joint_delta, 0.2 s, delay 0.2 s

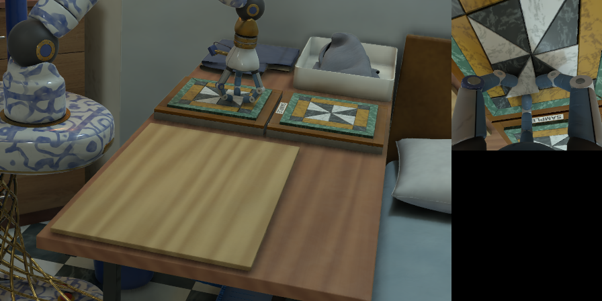R joints -57 46 -28 82 25 61 -23, 467 344 41, -5 0 -100, 69 72 -4, 33, tips 0 -25 133, 21 12 132, -21 12 132. Torso joints 466. Base. Camera 831 -1498 723, -19 90 -40, 97 24 7

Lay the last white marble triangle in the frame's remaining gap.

R500502501501501496500497t500499500i499500500m501500500 B500500500
